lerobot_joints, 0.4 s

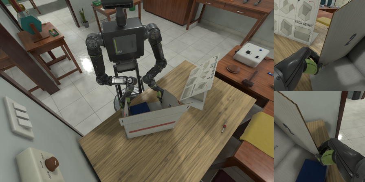R joints 13 7 -54 107 -37 -107 142, 427 -76 69, 67 15 -73, 10 -99 -12, 0, tips 19 45 122, 22 58 125, 4 57 124, -12 49 119, -28 54 109. L joints 2 19 -37 118 -33 -97 134, 429 200 66, 66 -12 -74, -9 -99 9, 0, tips 17 -44 122, 19 -56 124, 4 -56 124, -12 -52 122, -27 -53 108. Torso joints 447. Base. Camera 907 -75 939, -59 10 -80, 22 97 -5
{"right_j1.pos": 12.5, "right_j2.pos": 6.7, "right_j3.pos": -54.0, "right_j4.pos": 107.3, "right_j5.pos": -37.1, "right_j6.pos": -107.1, "right_j7.pos": 142.5, "right_grip.pos": 0, "right_thumb_x.pos": 19.0, "right_thumb_y.pos": 45.0, "right_thumb_z.pos": 121.7, "right_index_x.pos": 22.1, "right_index_y.pos": 58.5, "right_index_z.pos": 125.3, "right_middle_x.pos": 3.9, "right_middle_y.pos": 57.2, "right_middle_z.pos": 124.4, "right_ring_x.pos": -11.8, "right_ring_y.pos": 48.9, "right_ring_z.pos": 118.8, "right_little_x.pos": -27.6, "right_little_y.pos": 54.4, "right_little_z.pos": 109.0, "left_j1.pos": 2.5, "left_j2.pos": 19.3, "left_j3.pos": -37.4, "left_j4.pos": 117.8, "left_j5.pos": -32.5, "left_j6.pos": -96.7, "left_j7.pos": 133.9, "left_grip.pos": 0, "left_thumb_x.pos": 17.2, "left_thumb_y.pos": -44.1, "left_thumb_z.pos": 121.7, "left_index_x.pos": 19.5, "left_index_y.pos": -56.4, "left_index_z.pos": 124.5, "left_middle_x.pos": 4.1, "left_middle_y.pos": -55.9, "left_middle_z.pos": 124.0, "left_ring_x.pos": -12.2, "left_ring_y.pos": -51.8, "left_ring_z.pos": 121.5, "left_little_x.pos": -26.7, "left_little_y.pos": -53.1, "left_little_z.pos": 108.2, "t1.pos": 447.0, "forward.pos": 0.0, "left.pos": 0.0, "turn_left.pos": 0.0}

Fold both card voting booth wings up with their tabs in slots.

{"right_j1.pos": 10.2, "right_j2.pos": 12.5, "right_j3.pos": -50.9, "right_j4.pos": 112.4, "right_j5.pos": -34.6, "right_j6.pos": -104.9, "right_j7.pos": 141.4, "right_grip.pos": 0, "right_thumb_x.pos": 22.1, "right_thumb_y.pos": 79.0, "right_thumb_z.pos": 98.8, "right_index_x.pos": 19.5, "right_index_y.pos": 35.7, "right_index_z.pos": 115.2, "right_middle_x.pos": 4.6, "right_middle_y.pos": 48.9, "right_middle_z.pos": 120.8, "right_ring_x.pos": -11.7, "right_ring_y.pos": 48.7, "right_ring_z.pos": 118.7, "right_little_x.pos": -27.7, "right_little_y.pos": 54.4, "right_little_z.pos": 109.0, "left_j1.pos": 1.0, "left_j2.pos": 22.3, "left_j3.pos": -34.7, "left_j4.pos": 119.0, "left_j5.pos": -29.8, "left_j6.pos": -94.6, "left_j7.pos": 133.9, "left_grip.pos": 0, "left_thumb_x.pos": 19.9, "left_thumb_y.pos": -77.7, "left_thumb_z.pos": 100.1, "left_index_x.pos": 19.9, "left_index_y.pos": -33.4, "left_index_z.pos": 112.9, "left_middle_x.pos": 4.4, "left_middle_y.pos": -46.5, "left_middle_z.pos": 119.1, "left_ring_x.pos": -11.6, "left_ring_y.pos": -46.9, "left_ring_z.pos": 119.1, "left_little_x.pos": -26.8, "left_little_y.pos": -53.0, "left_little_z.pos": 108.2, "t1.pos": 447.5, "forward.pos": 0.0, "left.pos": 0.1, "turn_left.pos": 0.0}
